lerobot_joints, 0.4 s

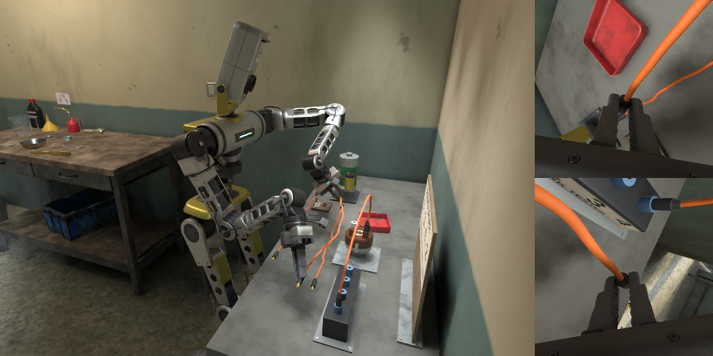R joints 21 -8 0 107 -38 -98 -69, 496 -290 135, 40 -49 -77, 68 -41 61, 13. L joints 97 35 -121 123 58 -97 48, 404 227 137, 37 52 -77, -57 -53 -63, 13. Torso joints 450. Base. Camera 830 -972 717, -50 78 -37, 84 54 -1
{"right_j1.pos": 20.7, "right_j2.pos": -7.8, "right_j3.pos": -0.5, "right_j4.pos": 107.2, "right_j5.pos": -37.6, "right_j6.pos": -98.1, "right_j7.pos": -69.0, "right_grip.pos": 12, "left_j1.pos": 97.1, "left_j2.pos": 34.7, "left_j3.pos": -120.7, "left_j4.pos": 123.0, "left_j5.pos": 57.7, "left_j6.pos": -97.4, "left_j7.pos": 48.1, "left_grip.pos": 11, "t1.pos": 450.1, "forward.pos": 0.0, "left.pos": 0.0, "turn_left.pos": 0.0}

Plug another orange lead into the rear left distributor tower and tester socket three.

{"right_j1.pos": 25.8, "right_j2.pos": -8.8, "right_j3.pos": 7.5, "right_j4.pos": 106.4, "right_j5.pos": -28.8, "right_j6.pos": -94.8, "right_j7.pos": -60.9, "right_grip.pos": 0, "left_j1.pos": 98.4, "left_j2.pos": 37.0, "left_j3.pos": -115.5, "left_j4.pos": 122.9, "left_j5.pos": 51.7, "left_j6.pos": -92.3, "left_j7.pos": 55.2, "left_grip.pos": 0, "t1.pos": 450.6, "forward.pos": 0.0, "left.pos": 0.0, "turn_left.pos": 0.0}
